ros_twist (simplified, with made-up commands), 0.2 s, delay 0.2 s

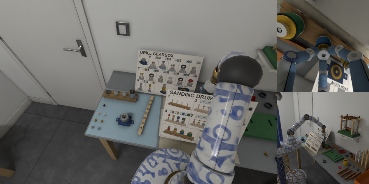R 580 -140 113, 1 -1 -100, -8 100 -1, 23, tips 0 -18 147, 18 10 147, -17 10 146. Base. Camera 14 166 780, 61 13 -78, 20 -98 0

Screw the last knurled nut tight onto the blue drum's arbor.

twist: {linear: {x: -0.001, y: 0.000, z: -0.005}, angular: {x: 0.00, y: 0.00, z: -1.09}}
gripper: {position: 0.006}
thumb: {thumb_x: 0.000, thumb_y: 0.000, thumb_z: 0.000}
index: {index_x: 0.000, index_y: 0.000, index_z: 0.000}
middle: {middle_x: 0.000, middle_y: 0.000, middle_z: 0.000}
cmd_vel: {linear: {x: 0.000, y: 0.000}, angular: {z: 0.00}}
